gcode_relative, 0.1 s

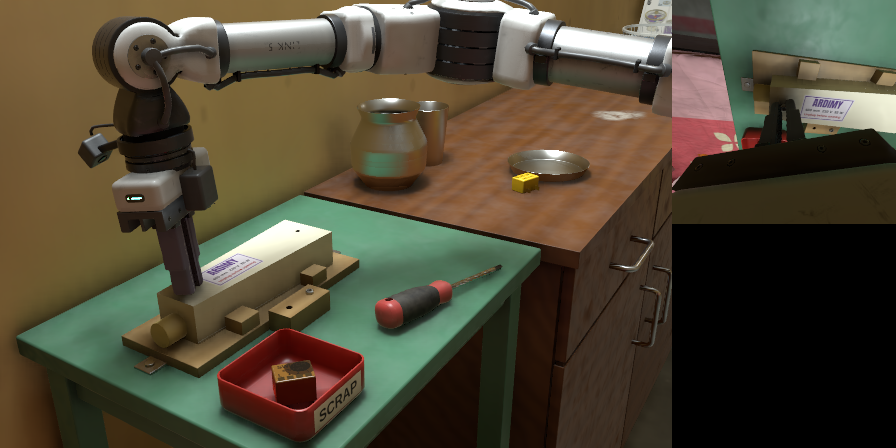R 748 328 851, -10 -3 -99, 35 -94 0, 8. Base. Camera 243 770 1179, 54 -75 -39, -82 -57 -3

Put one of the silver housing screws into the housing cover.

G91 G1 X0.0 Y0.0 Z0.0 A0.0 B0.0 C0.0 S20.0
